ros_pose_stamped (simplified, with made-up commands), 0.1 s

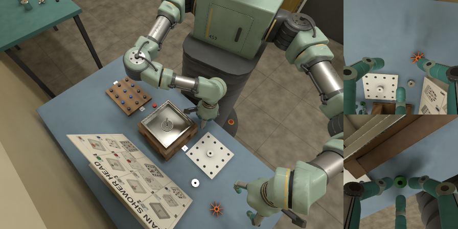R 332 73 33, 0 0 -100, -97 -24 0, 29, tips 0 -23 145, 20 11 144, -19 11 144. L 577 336 171, 0 0 -100, 94 34 0, 62, tips 0 39 146, 34 -20 147, -34 -19 147. Base. Camera 744 160 818, -40 -26 -88, -52 85 -1
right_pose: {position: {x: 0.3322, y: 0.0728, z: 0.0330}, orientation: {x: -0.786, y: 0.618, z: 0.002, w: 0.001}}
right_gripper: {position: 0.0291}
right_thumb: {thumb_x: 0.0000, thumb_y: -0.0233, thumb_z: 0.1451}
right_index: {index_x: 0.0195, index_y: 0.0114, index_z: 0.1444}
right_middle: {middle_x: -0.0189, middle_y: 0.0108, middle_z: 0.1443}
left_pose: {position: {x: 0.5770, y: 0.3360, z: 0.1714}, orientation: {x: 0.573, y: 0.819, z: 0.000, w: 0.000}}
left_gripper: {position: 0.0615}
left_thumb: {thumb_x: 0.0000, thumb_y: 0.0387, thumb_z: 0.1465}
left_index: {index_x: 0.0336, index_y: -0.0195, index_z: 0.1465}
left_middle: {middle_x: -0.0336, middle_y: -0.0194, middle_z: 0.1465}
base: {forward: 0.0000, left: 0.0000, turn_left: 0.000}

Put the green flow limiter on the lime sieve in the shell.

right_pose: {position: {x: 0.3326, y: 0.0725, z: 0.0248}, orientation: {x: -0.786, y: 0.618, z: 0.002, w: 0.001}}
right_gripper: {position: 0.0180}
right_thumb: {thumb_x: 0.0000, thumb_y: -0.0211, thumb_z: 0.1442}
right_index: {index_x: 0.0171, index_y: 0.0098, index_z: 0.1442}
right_middle: {middle_x: -0.0166, middle_y: 0.0098, middle_z: 0.1441}
left_pose: {position: {x: 0.5770, y: 0.3358, z: 0.1715}, orientation: {x: 0.574, y: 0.819, z: 0.000, w: 0.000}}
left_gripper: {position: 0.0614}
left_index: {index_x: 0.0336, index_y: -0.0190, index_z: 0.1466}
left_middle: {middle_x: -0.0336, middle_y: -0.0200, middle_z: 0.1466}
base: {forward: 0.0000, left: -0.0001, turn_left: 0.000}
